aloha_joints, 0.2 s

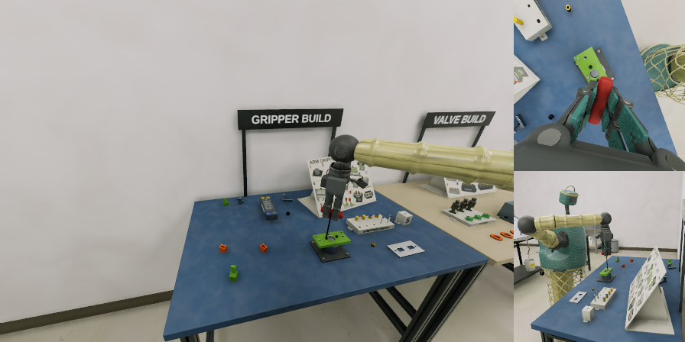R joints 132 57 61 114 -67 -89 -3, 640 -285 188, -1 0 -100, -82 58 1, 19. Torso joints 525. Base. Camera 143 -4 560, 92 -3 -39, -3 -100 0
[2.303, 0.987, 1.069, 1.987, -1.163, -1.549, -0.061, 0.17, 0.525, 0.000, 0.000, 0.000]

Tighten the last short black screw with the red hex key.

[2.280, 0.994, 1.099, 1.988, -1.175, -1.566, -0.499, 0.00, 0.525, 0.000, 0.000, 0.000]
